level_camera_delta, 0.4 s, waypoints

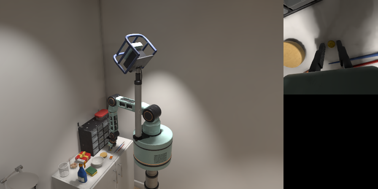R -335 1301 1718, -27 95 17, 52 0 85, 29. Camera 2107, 0 36 93, 100 0 0

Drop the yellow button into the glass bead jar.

R497509502
